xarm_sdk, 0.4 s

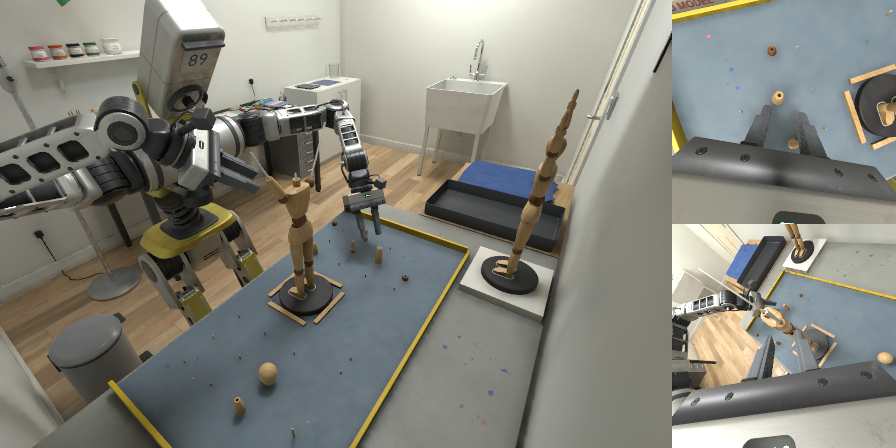R 420 -101 382, 33 72 -62, 71 -62 -34, 28. L 494 231 100, 43 -26 -87, -51 -86 0, 36. Base. Camera 867 -454 643, -49 68 -55, 82 58 -2
right.set_servo_cartesian([419.8, -101.2, 381.9, -151.0, -45.2, 27.6])
right.set_gripper_position(217)
left.set_servo_cartesian([494.1, 231.1, 99.8, 179.8, -29.9, -30.9])
left.set_gripper_position(277)
base.move(0.0, 0.0, 0.0)

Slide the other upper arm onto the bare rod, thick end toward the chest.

right.set_servo_cartesian([419.9, -101.2, 381.8, -151.1, -45.2, 27.6])
left.set_servo_cartesian([497.2, 240.8, 88.9, 179.8, -29.9, -30.3])
base.move(0.2, 0.0, 0.0)
